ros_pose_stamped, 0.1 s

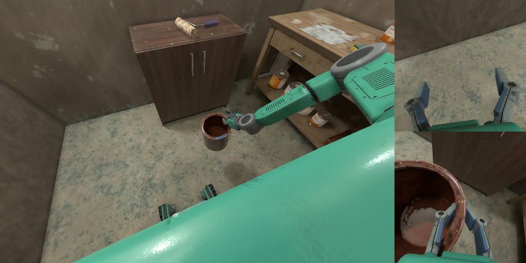R 496 -370 589, 74 4 -68, 21 -96 16, 8. L -19 529 441, 8 71 -70, 99 -11 0, 116. Base. Head -22 57. Camera 107 -28 1213, 50 -20 -84, -38 -93 0
right_pose: {position: {x: 0.4963, y: -0.3697, z: 0.5887}, orientation: {x: 0.906, y: 0.129, z: 0.401, w: 0.032}}
right_gripper: {position: 0.0080}
left_pose: {position: {x: -0.0187, y: 0.5285, z: 0.4412}, orientation: {x: -0.685, y: -0.616, z: -0.291, w: 0.259}}
left_gripper: {position: 0.1160}
base: {forward: 0.0000, left: 0.0000, turn_left: 0.000}
head: {pan: -0.386, tilt: 0.996}

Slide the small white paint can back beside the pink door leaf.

right_pose: {position: {x: 0.4949, y: -0.3693, z: 0.6126}, orientation: {x: 0.908, y: 0.124, z: 0.400, w: 0.020}}
right_gripper: {position: 0.0009}
left_pose: {position: {x: -0.0191, y: 0.5285, z: 0.4604}, orientation: {x: -0.685, y: -0.616, z: -0.291, w: 0.258}}
head: {pan: -0.383, tilt: 0.995}
